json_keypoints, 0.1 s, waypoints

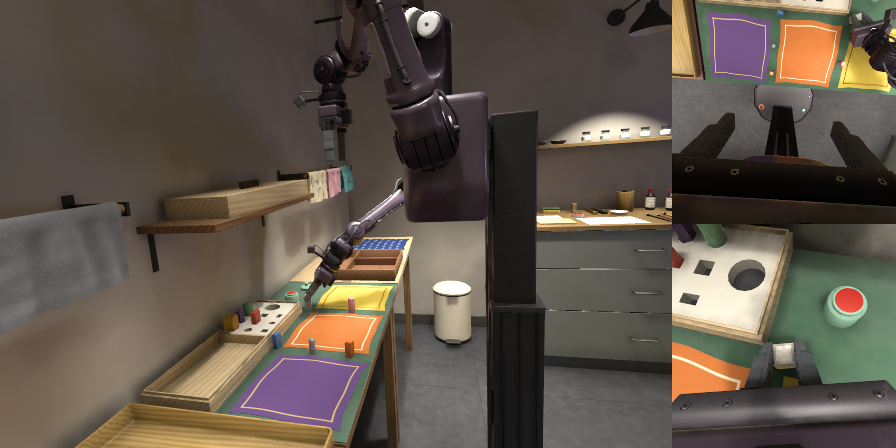R 522 -232 49, 61 20 -77, 31 -95 0, 23. L 307 20 527, 0 0 -100, 0 -100 0, 110. Base. Camera 39 978 519, 28 -95 -17, -96 -27 -7
{"right": {"points": [448.9, -255.8, 141.4, 515.4, -211.4, 49.4, 528.8, -252.6, 49.4]}, "left": {"points": [307.4, 19.2, 646.9, 307.1, -45.5, 526.7, 307.1, 84.5, 527.1]}, "base": [0.0, 0.0, 0.000]}

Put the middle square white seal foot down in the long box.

{"right": {"points": [449.4, -253.0, 180.5, 520.2, -220.4, 88.7, 526.2, -239.7, 88.8]}, "left": {"points": [307.1, 19.3, 646.9, 307.0, -45.5, 526.9, 307.0, 84.5, 527.0]}, "base": [0.5, 0.1, 0.000]}
